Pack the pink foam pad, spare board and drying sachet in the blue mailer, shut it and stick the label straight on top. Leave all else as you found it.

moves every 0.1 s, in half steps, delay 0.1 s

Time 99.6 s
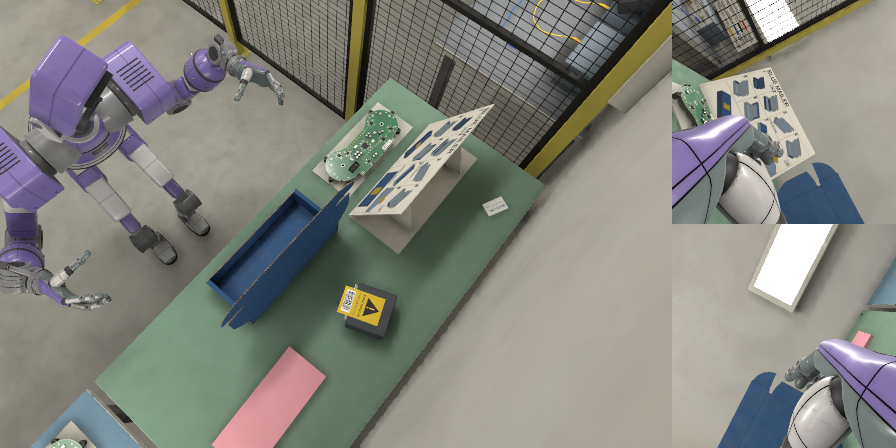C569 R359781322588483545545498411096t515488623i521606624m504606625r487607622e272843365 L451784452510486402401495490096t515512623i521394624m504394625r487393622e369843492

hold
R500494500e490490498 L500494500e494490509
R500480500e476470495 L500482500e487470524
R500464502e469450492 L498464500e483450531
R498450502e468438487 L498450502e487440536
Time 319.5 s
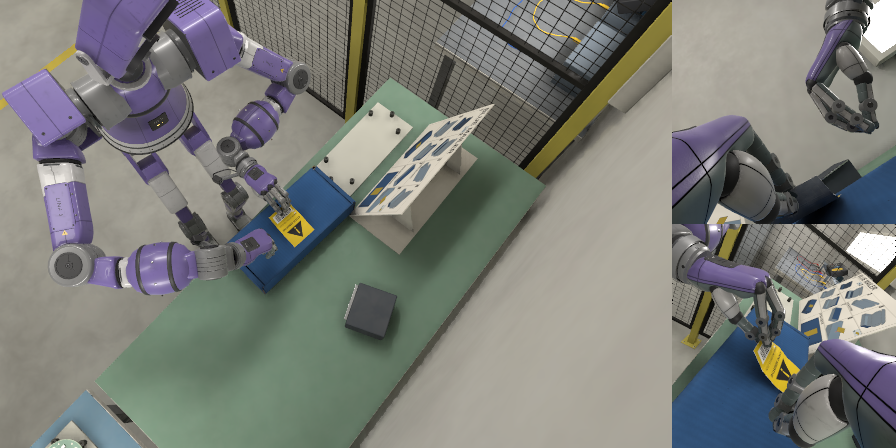C569 R455805346506600505576493565000t514545623i521550625m505549624r487551622e363756322 L467809376557560444457580542000t514460625i520450625m503448625r487451621e472791476

L495518505
L497510504i500502498r500501500
L498506502
hold
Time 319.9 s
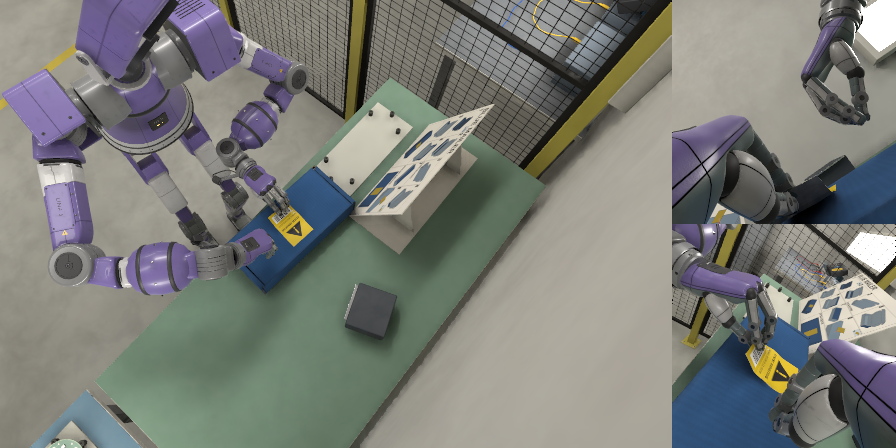C569 R455805346506600505576493565000t514545623i521550625m505549624r487551622e363756322 L466812377557560444457580542000t514460625i521450625m503448625r487452621e471792477

hold
L498500500500498500500
L496500499500496500500
L494500501500494500500
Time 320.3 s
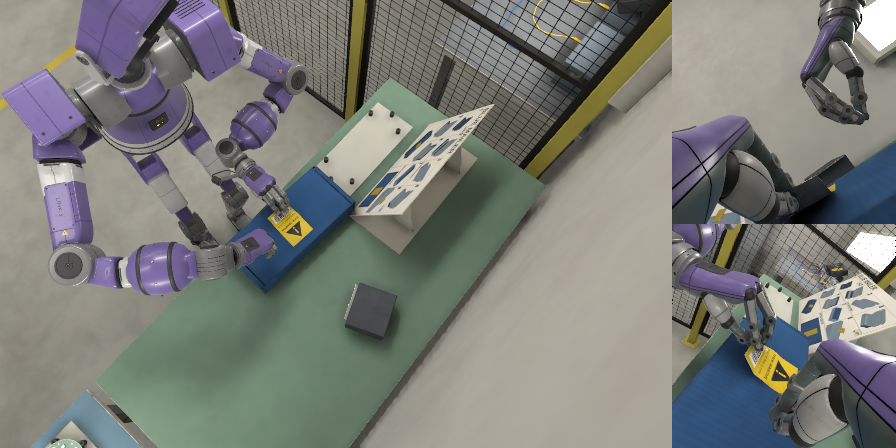C569 R455805346506600505576493565000t514545623i521550625m505549624r487551622e363756322 L465812377557560444457580542000t514460625i521450625m503448625r487452621e470792477

L494500501500494500500
L496500499500496500500
hold
hold
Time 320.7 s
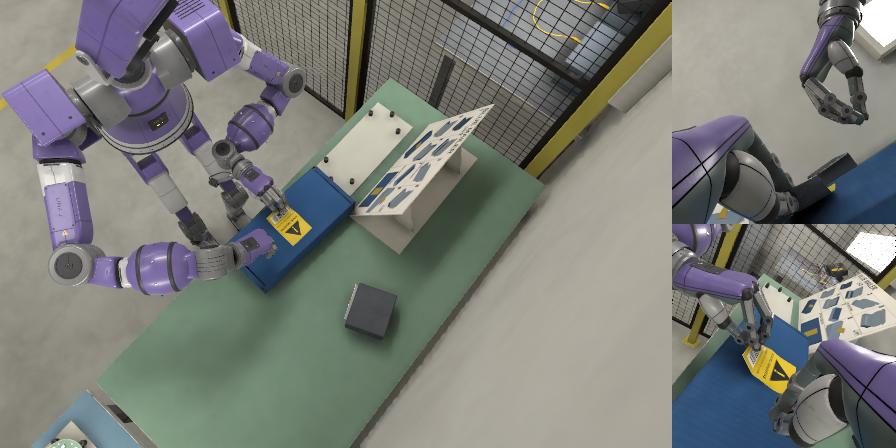C569 R455805346506600505576493565000t514545623i521550625m505549624r487551622e363756322 L464812377559560446455580540000t514460625i521450625m503448625r487452621e468794475

R528510524e530498504
R554518548
R571524561
R568524559
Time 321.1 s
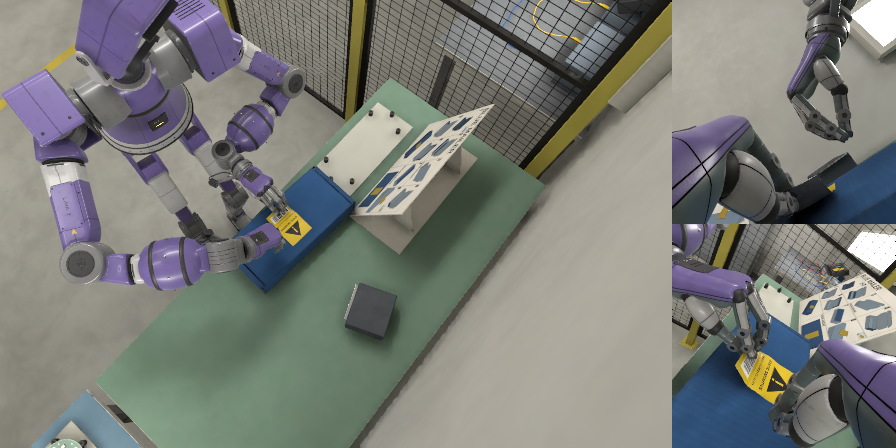C569 R462807352505600505576493565000t514545623i521550625m505549624r487551622e368756323 L464812377559560446455580540000t514460625i521450625m503448625r487452621e468794475

R564526558
R555524552
R538524534
R519524516
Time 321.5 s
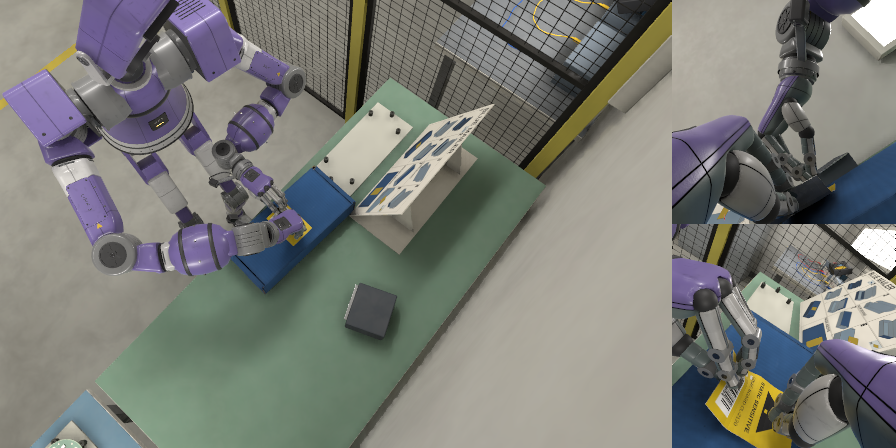C569 R474812363505600505576493565000t514545623i521550625m505549624r487551622e382760330 L464812377559560446455580540000t514460625i521450625m503448625r487452621e468794475

R505526503e507506507
R502524502
R500516500
hold
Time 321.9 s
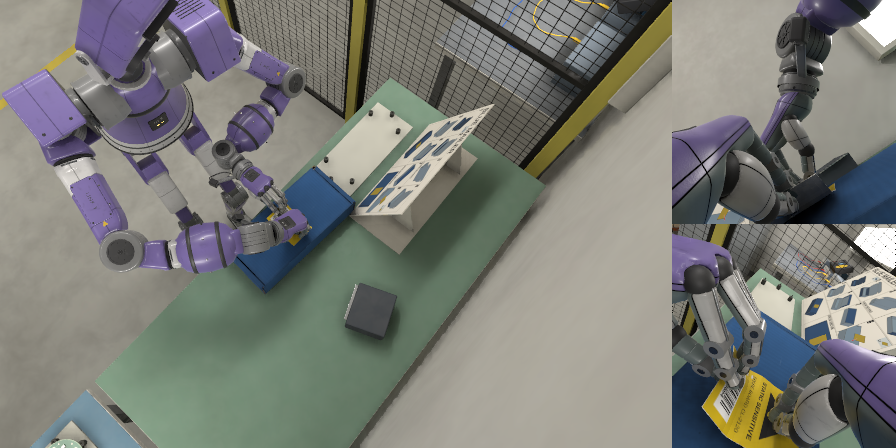C569 R476816365506600505576493564000t514544623i521549625m505549624r487551622e385761332 L464812377559560446456580540000t514460625i521450625m503449625r487452621e468794475

hold
hold
L500498502t501493498i500501500m501502499
L498496502t501500500i500499500m500501500
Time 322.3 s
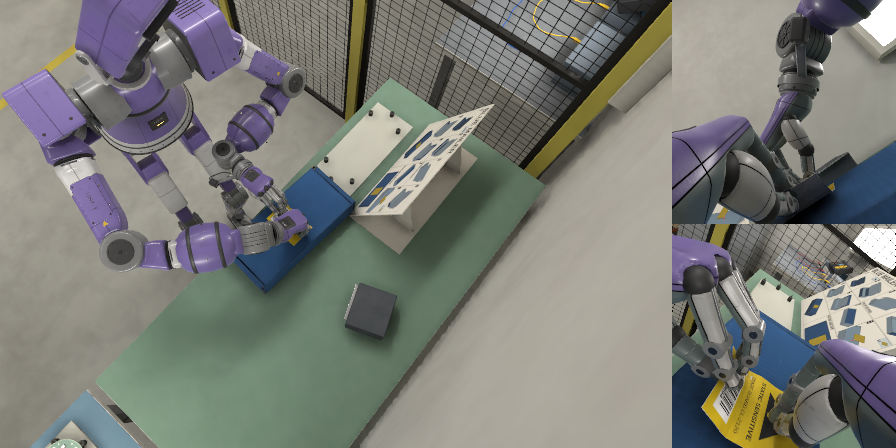C569 R476816365506600505576492564000t514544623i521549625m505549624r487551622e385762332 L464812377559560446455580540000t515460625i521450625m503449625r487452621e468794475

L498496502t500501500m500499500r500499500
Lt500502500i500498501m499498500r500498500
L500498502t500501500i500496501m500497500r500497500
Lt500501499i500492502m500496500r500496500
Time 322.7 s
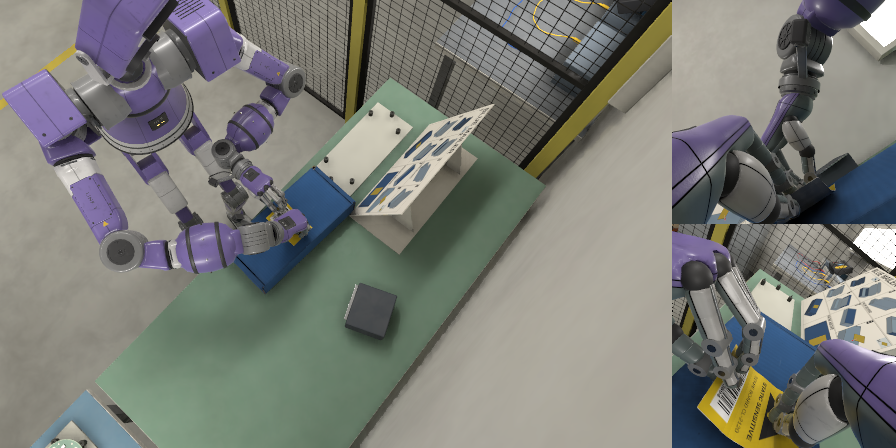C569 R476816365506600505576492564000t514544623i521549625m505549624r487551622e385762332 L464812377559560446455580540000t515464625i520450625m503447625r487451621e468794475

Lt500507499i500488501m500491500r500487501
Lt500509499i500487501m500491501r500489500
Lt500508499i500492499r500492500
Lt500505499r500496500
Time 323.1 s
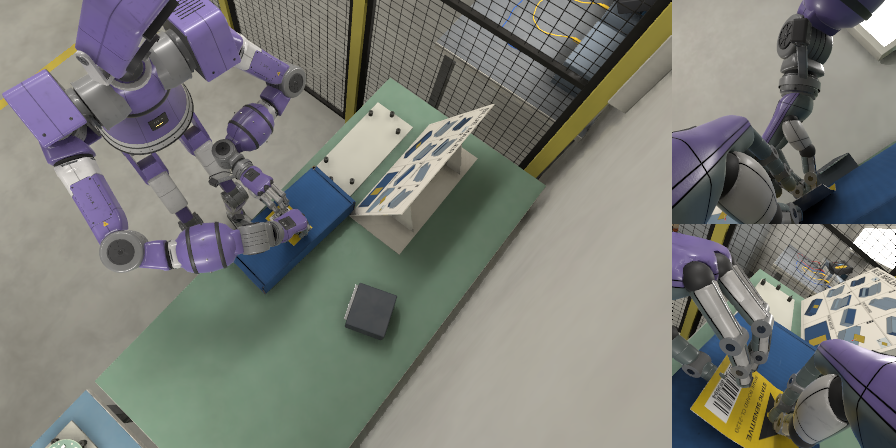C569 R476816365506600505576492564000t514544623i521549625m505549624r487551622e385762332 L464812377559560446456580540018t515471625i520439627m503438625r487439621e468794475

Li501499499m501499500
R496508501 L495498505t500501499
R491508506 L490500508t500500499
R487508512 L485500513t499499500
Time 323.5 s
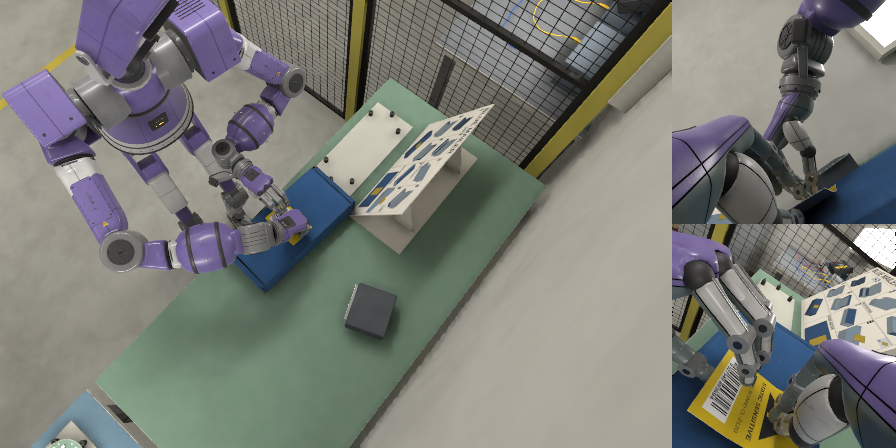C569 R476816365506600505576492564000t514544623i521549625m505549624r487551622e385762332 L464812378559560446456580540023t515474624i521437625m504437625r487436622e468794475

R485508515 L483500515t499498500e499500504
R485506515 L485500515t499498500
R487506514 L485498515t500498500
R487506514 L484500517t500498500
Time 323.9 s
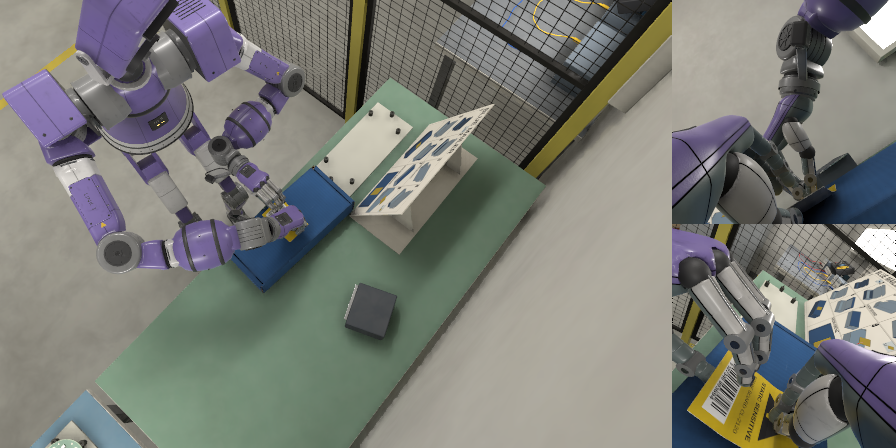C569 R474817368506600505576493564000t514545623i521549625m505550624r487551622e383762331 L461812381559560446456580540021t515473624i521437625m504437625r487436622e468794476

R485506515 L482500517
R487506514 L487500514t500498501
L493500507
hold
